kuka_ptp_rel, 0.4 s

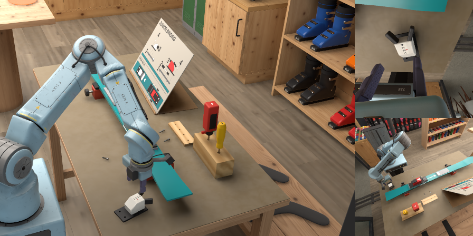R joints 142 -60 102 130 -86 -74 -79, 426 -100 104, 1 0 -100, 24 -97 0, 58. Torso joints 568. Base. Camera 38 -1106 1069, 37 75 -55, 91 -41 5

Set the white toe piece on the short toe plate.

PTP_REL {A1 2.52, A2 -3.60, A3 5.33, A4 1.12, A5 6.08, A6 2.61, A7 -5.20}
